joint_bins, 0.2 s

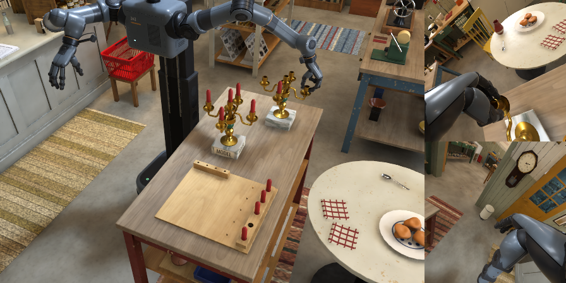R joints 79 45 -47 90 -123 91 -127, 607 -26 423, 0 0 -100, 100 0 0, 96, tips 17 -13 122, 29 106 123, 6 107 125, -18 107 121. L joints -20 124 -110 89 64 39 130, -108 759 241, 7 -31 -95, 25 -91 32, 22, tips 17 -27 124, 25 -66 125, 6 -67 125, -13 -40 66. Torso joints 795. Base. Camera 1508 1141 1205, -68 -38 -63, -49 87 0

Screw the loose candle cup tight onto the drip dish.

128 128 128 128 128 128 128 255 128 128 128 128 128 128 128 128 128 128 128 128 137 117 114 115 146 159 45 15 128 121 126 128 131 127 128 131 127 128 128 126 128 128 128 128
